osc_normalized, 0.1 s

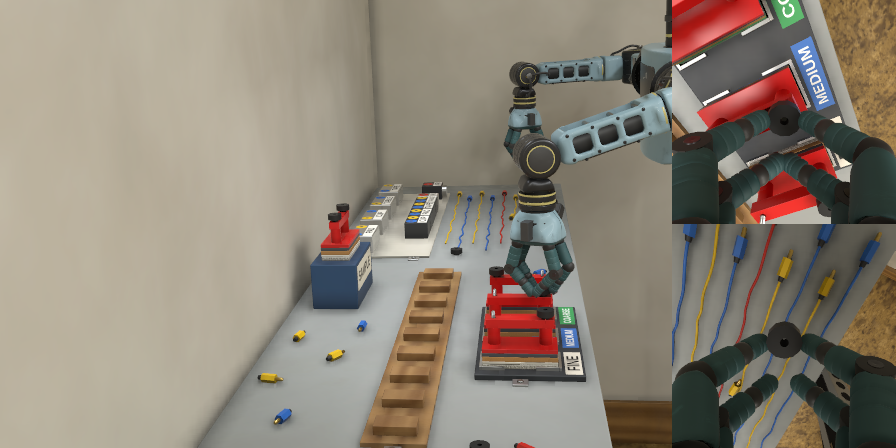R 371 -453 134, 0 0 -100, -92 -39 0, 22, tips 19 -19 131, 19 20 131, -19 13 129, -19 -13 130. L 358 591 103, 0 0 -100, -90 44 0, 19, tips 19 18 130, 19 -18 130, -19 -5 126, -19 5 126. Base. Camera 383 2104 596, 19 -95 -24, -98 -18 -6

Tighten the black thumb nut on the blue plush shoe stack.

[0.000, 0.000, 0.000, 0.000, 0.000, 0.000, 0.89, 0.000, 0.000, 0.000, 0.000, 0.000, 0.000, 0.000, 0.000, 0.000, 0.000, 0.000, 0.000, 0.010, -0.019, -0.001, -0.004, 0.003, -0.324, 0.92, 0.000, 0.011, 0.006, 0.000, -0.017, 0.012, 0.000, -0.017, 0.011, 0.000, 0.016, 0.011, 0.000, 0.000, 0.000]
